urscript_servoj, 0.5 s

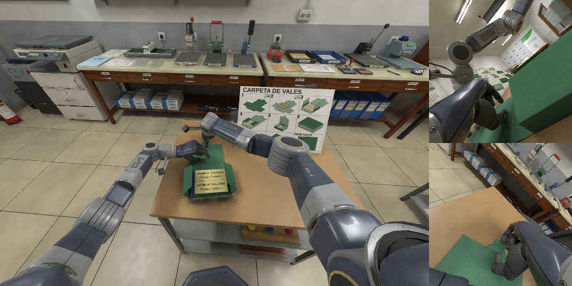R joints 5 74 -84 39 50 -54 47, 707 -54 1, -3 0 -100, 100 -3 -3, 13, tips 18 28 107, 17 69 111, 7 43 74, -9 40 66, -22 39 60. L joints 10 53 -47 30 122 -75 -105, 583 -36 23, 4 -70 -71, 3 71 -70, 7, tips 15 -32 123, 15 -64 125, 6 -44 74, -10 -40 66, -21 -39 60. Torso joints 500. Base. Camera 113 -11 585, 70 -10 -70, -14 -99 0
servoj([0.0788, 1.2864, -1.4713, 0.6840, 0.8709, -0.9430, 0.8167]) # right
rq_move(220) # right
set_thumb([0.018, 0.028, 0.107]) # right
set_index([0.017, 0.069, 0.111]) # right
set_middle([0.007, 0.043, 0.074]) # right
set_ring([-0.009, 0.040, 0.066]) # right
set_little([-0.022, 0.039, 0.060]) # right
servoj([0.1722, 0.9279, -0.8177, 0.5271, 2.1278, -1.3122, -1.8368]) # left
rq_move(237) # left
set_thumb([0.015, -0.032, 0.123]) # left
set_index([0.015, -0.064, 0.125]) # left
set_middle([0.006, -0.044, 0.074]) # left
set_ring([-0.010, -0.040, 0.066]) # left
set_little([-0.021, -0.039, 0.060]) # left
set_torso([0.500])
set_base([0.000, 0.000, 0.0000])

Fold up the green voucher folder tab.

servoj([0.0819, 1.2855, -1.4715, 0.6937, 0.8732, -0.9512, 0.8188]) # right
rq_move(237) # right
set_index([0.019, 0.056, 0.102]) # right
set_little([-0.021, 0.039, 0.060]) # right
servoj([0.1567, 0.9287, -0.8139, 0.4889, 2.1268, -1.3102, -1.8676]) # left
rq_move(165) # left
set_thumb([0.005, -0.005, 0.125]) # left
set_index([0.015, -0.065, 0.125]) # left
set_base([0.000, 0.000, -0.0003])
